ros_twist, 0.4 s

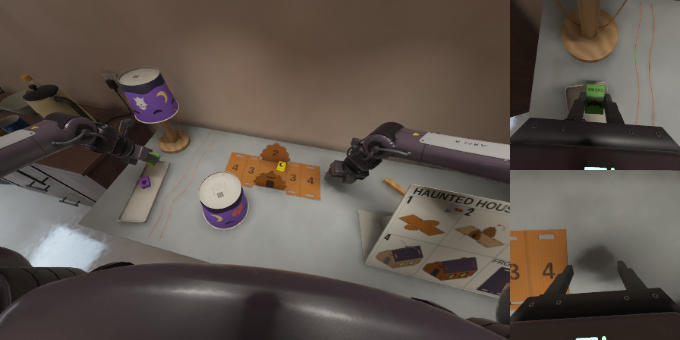R 531 -286 41, 26 -5 -96, -5 -100 4, 80. L 524 476 81, 42 -6 -90, -15 -99 0, 32. Base. Camera 127 9 620, 58 6 -81, 10 -99 0

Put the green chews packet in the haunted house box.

right_twist: {linear: {x: 0.000, y: 0.000, z: 0.000}, angular: {x: 0.00, y: 0.00, z: 0.00}}
right_gripper: {position: 0.080}
left_twist: {linear: {x: 0.048, y: -0.220, z: 0.018}, angular: {x: 0.00, y: 0.00, z: -0.04}}
left_gripper: {position: 0.029}
cmd_vel: {linear: {x: 0.000, y: 0.000}, angular: {z: 0.000}}
